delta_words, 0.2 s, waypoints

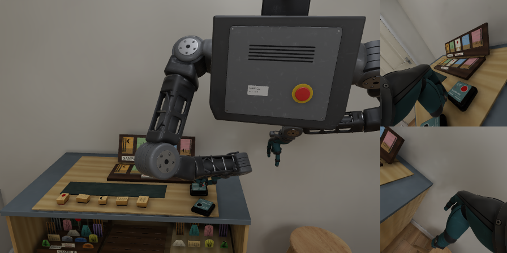R 390 529 1102, -1 100 -1, -10 1 100, 53, tips 15 0 124, 15 93 125, 6 44 74, -10 40 66. L 58 585 959, -25 94 22, 85 32 -41, 0, tips 21 -44 81, 17 -48 125, 6 -44 75, -10 -40 66. Base. Camera 652, 1 33 95, 100 -2 0

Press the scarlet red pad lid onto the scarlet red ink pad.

R right 1 open 1t500500500i500500500m500501500r500500500 L left 5 down 1 away 31 tipaway 0t500500500i500500500m500500500r500500500
